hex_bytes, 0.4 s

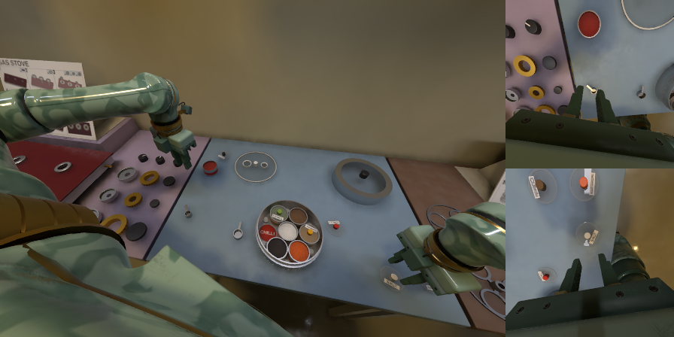R 349 456 98, -1 100 -1, 9 -1 -100, 32. L -212 373 369, -1 100 0, 87 1 -50, 25. Base. Camera 553, 0 73 68, 100 0 0

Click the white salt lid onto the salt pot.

9478179F87FF7F67FFB45800800800800800800C6F800800800
